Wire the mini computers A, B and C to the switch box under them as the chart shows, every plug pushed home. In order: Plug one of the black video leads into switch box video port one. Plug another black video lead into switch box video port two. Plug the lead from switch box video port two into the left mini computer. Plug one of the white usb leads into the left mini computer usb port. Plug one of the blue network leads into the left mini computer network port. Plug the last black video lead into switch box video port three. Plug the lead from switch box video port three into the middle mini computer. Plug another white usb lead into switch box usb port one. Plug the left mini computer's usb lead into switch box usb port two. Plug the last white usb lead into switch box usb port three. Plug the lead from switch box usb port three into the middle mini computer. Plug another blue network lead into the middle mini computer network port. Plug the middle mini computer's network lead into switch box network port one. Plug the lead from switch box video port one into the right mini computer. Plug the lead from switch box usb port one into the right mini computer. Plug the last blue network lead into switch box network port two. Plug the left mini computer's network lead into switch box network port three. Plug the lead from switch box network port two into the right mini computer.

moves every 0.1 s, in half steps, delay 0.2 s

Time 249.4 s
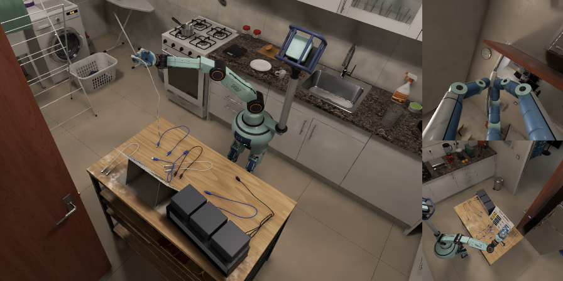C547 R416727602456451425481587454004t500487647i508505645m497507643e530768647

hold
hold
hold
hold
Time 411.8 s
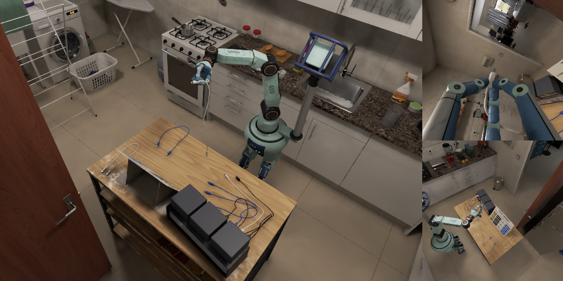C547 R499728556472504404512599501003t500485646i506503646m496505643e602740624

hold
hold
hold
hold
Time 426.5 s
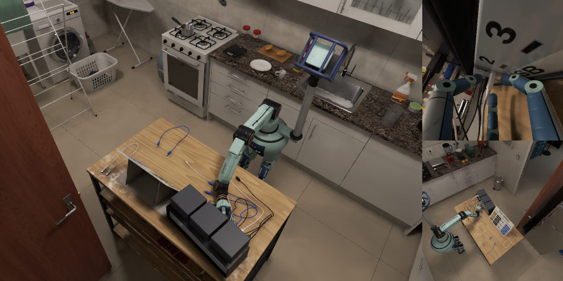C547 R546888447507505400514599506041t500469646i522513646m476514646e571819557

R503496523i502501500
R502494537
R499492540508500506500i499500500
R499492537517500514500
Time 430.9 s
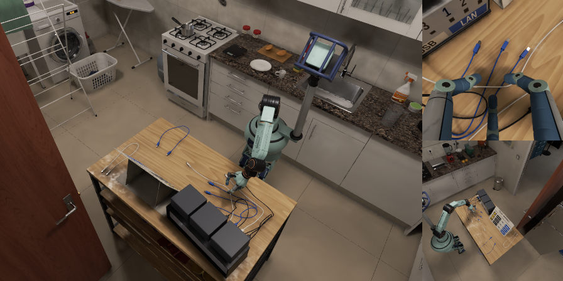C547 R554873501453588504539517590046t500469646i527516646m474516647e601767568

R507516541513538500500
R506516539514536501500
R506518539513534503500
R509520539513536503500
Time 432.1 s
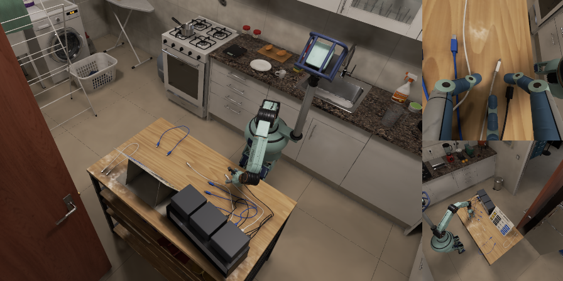C547 R559885526470577556589502546046t500469646i527516646m474516647e597783557

hold
hold
R489508527503508503500t500505500i496497500m505497500
R478516555505514503500
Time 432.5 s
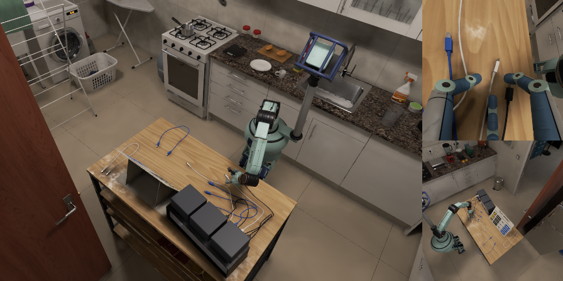C547 R559888527471576558589500545046t500469646i527516646m474516647e596785556

R478520555504512502500t500505500i496497500
R486522537501508502500t500504500i496498500m503498500
R494528518501504502500t500506498i493496497m508495497
R498528507t500501500i498499500m501499500
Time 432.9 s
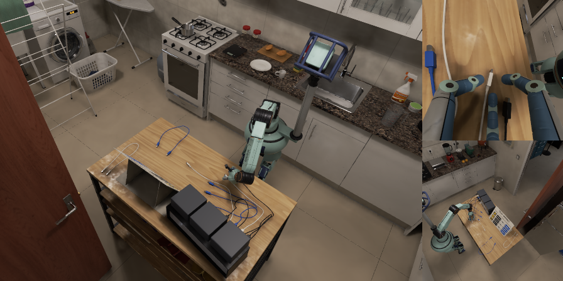C547 R556891537474574562593501538035t500475646i523513647m478513647e593785558

R498518501t500505498i493496497m507496497
R500508500t500510496i488493494m509494495
Rt500498501i502501501m492502503
Rm488504505
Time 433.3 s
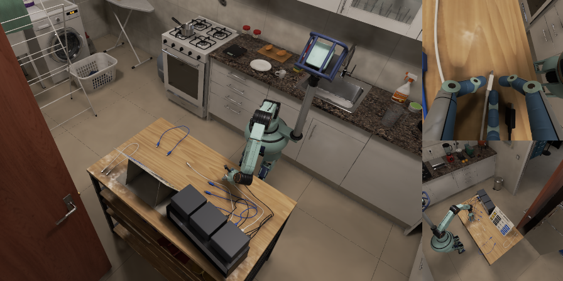C547 R555895538475574562593501537020t500480645i516509644m488509643e592787557

Rt500493503m484506506
Rt500498501m484506505
Rt500505500i497498501m494501504
R502508499i497498501m498499503
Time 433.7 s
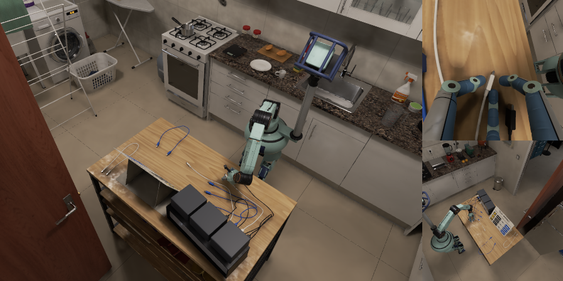C547 R555895538475574562593501537024t500477647i519511646m488509644e591787557

R502512499t500505500i496498500m499499502
R498512501t500505500i495497500m500498502
R497512503t500505500i495497500m499498502
R497514503t500501500i495497500m496499503
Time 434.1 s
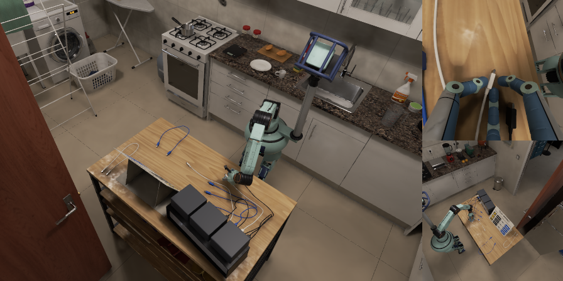C547 R556896538475574562593501537015t500482647i516509647m492507644e592787557

R498514501t500499500i495497500m493500503
Ri495497500
Rt500505498i494497497m499496500
Rt500514493i484491488m509490492
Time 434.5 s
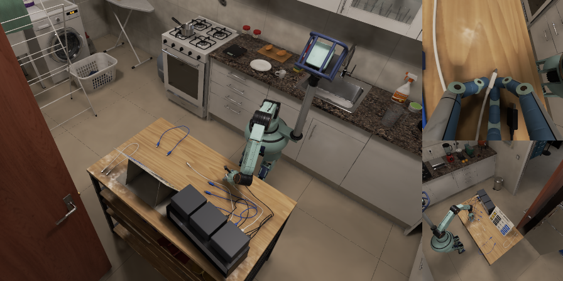C547 R556897538475574562593501536008t500484647i511506647m496507644e591788556

Rt500522488i475485479m519484484
R500512503t500524486i473485477m520484482
hold
hold
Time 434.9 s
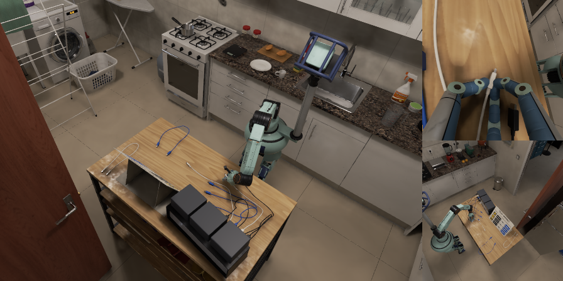C547 R555897538474574562593502537004t500486646i509504645m499505642e591788556

R501508502m518485484
R503502503
R501492504
R500472503
R500456500t500518491i479489485m513487489
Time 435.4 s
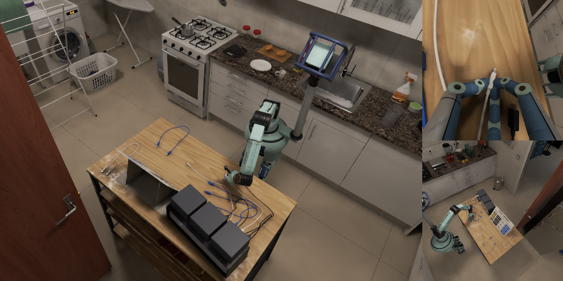C547 R555897538474574562593502537004t500486645i509504645m499505642e591788556

R502468499t500516492i481490487m511488491
R500488500i481490486m512488490
hold
hold
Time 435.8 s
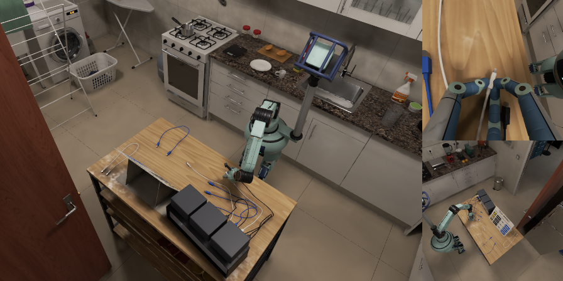C547 R555890538474574562593502537004t500486646i509504646m499506643e592784559

R502478499498500501500
R502450496493500504500
R501426489483494504500
R502420483477488503500
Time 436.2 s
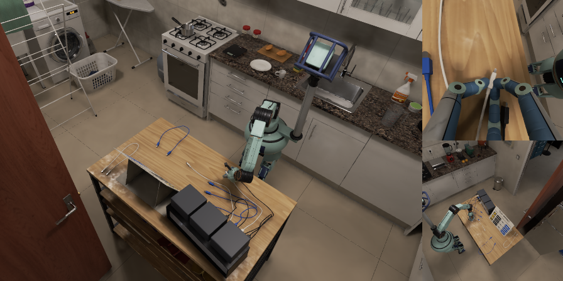C547 R555888538474574562593502537004t500486646i509504646m499506643e593782559

R499428477471484503500
R500444474471482503500
R501460473473480502500
R500470472472478500500
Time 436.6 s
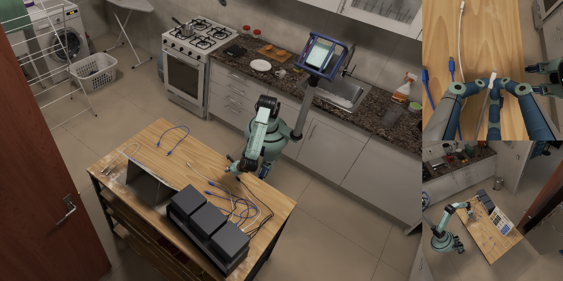C547 R555873534468582546590511543004t500486646i509504646m499506643e597767570

R498476473472476500500
R498480473473476502500
R500484472473476502500
R500488469472474500500
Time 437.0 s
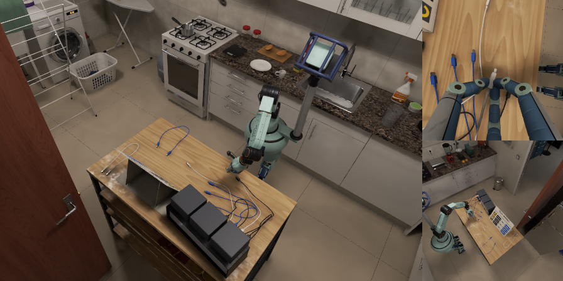C547 R555866527462590522582522553004t500486646i509504646m499506643e601757579

R499492470472474500500t500518490i479489485m513488489
R497494468473476499500t500520489i477488482m516486486
R498496466473476499500t500522487i474486479m518485483
R498500466473474499500t500523486i473486478m519484482
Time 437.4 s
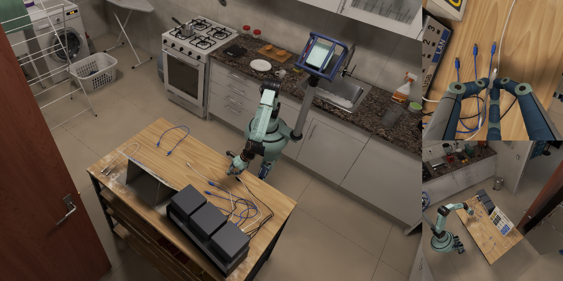C547 R555864520459591496571534562004t500486646i509504646m499506643e603752587

R498502466473474499500
R496504467473474499500
R496506464472474497500
R494508461472474497500
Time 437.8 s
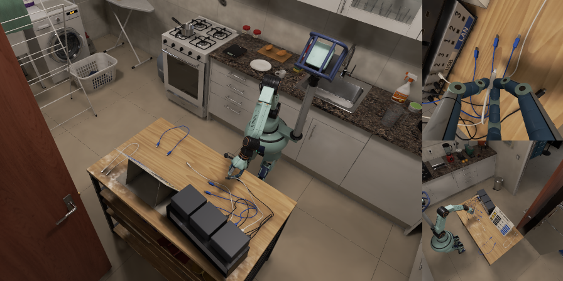C547 R554863512463588471559546566004t500486646i509504645m499506642e602750590

R494510461472476500500
R494512461472476500500
R493516459470476501500
R493518459470478501500
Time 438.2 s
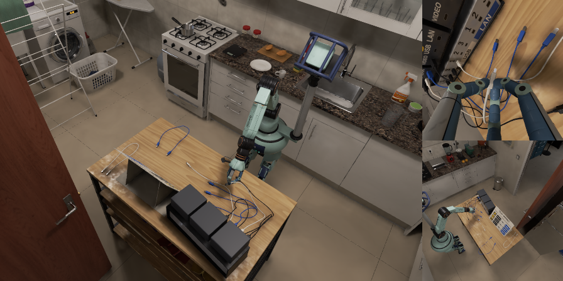C547 R554865503472580447547559566004t500486646i509504645m499506642e598752590

R491518458470478501500
R491522458470478501500
R491524458468480503500
R490526456467480501500
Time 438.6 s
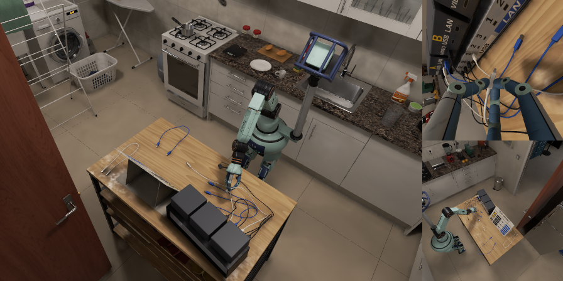C547 R552868493483566427536573558004t500486646i509504645m499506642e591757584

R490526456467480501500
R488528458467482501500
R488530458467482501500
R486534457466482502500
